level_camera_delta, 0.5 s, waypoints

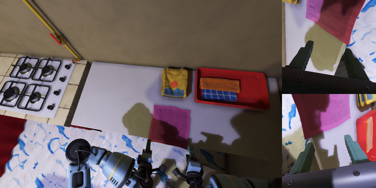R 178 791 -49, 10 67 74, 10 -75 66, 60. L -41 794 -15, 10 67 73, -10 74 -67, 60. Base. Camera 898, -10 93 35, 99 11 0

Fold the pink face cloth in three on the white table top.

R497583496534501496500 L499582498535501494500
